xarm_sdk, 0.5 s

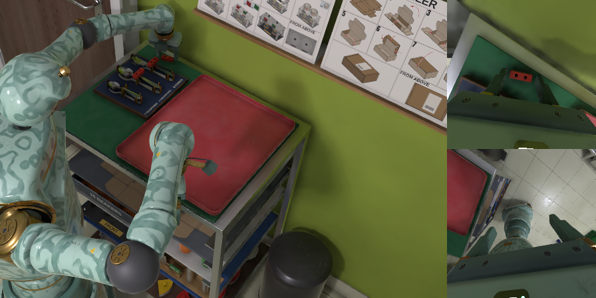R 387 -141 1151, 0 0 -100, 0 -100 0, 110. L 466 692 895, 9 23 -97, 90 -44 -2, 58. Base. Camera 300 -908 2225, 17 64 -75, 98 -17 7
right.set_servo_cartesian([386.8, -141.4, 1151.2, 180.0, 0.1, 0.0])
right.set_gripper_position(850)
left.set_servo_cartesian([466.3, 692.1, 895.3, -178.9, -14.5, 63.9])
left.set_gripper_position(451)
base.move(0.0, 0.0, 0.0)

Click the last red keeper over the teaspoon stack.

right.set_servo_cartesian([386.5, -141.5, 1151.3, 180.0, 0.0, 0.0])
left.set_servo_cartesian([466.4, 691.8, 885.8, -179.0, -14.6, 63.9])
left.set_gripper_position(273)
base.move(-0.1, 0.1, 0.0)
